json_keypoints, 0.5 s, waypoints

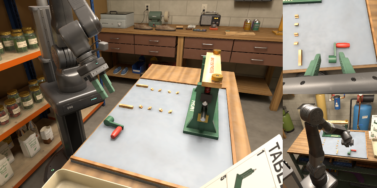R 468 -16 146, 45 23 -86, 53 -85 6, 43. Base. Camera 1025 -314 468, -68 56 -47, 64 77 -1
{"arm": {"points": [413.5, -43.0, 249.6, 450.9, 11.0, 144.3, 484.5, -42.4, 147.8]}, "base": [0.0, 0.0, 0.000]}

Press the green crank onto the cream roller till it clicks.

{"arm": {"points": [365.8, -78.8, 179.5, 417.4, -17.5, 84.7, 447.9, -72.7, 86.6]}, "base": [0.5, 0.0, 0.000]}
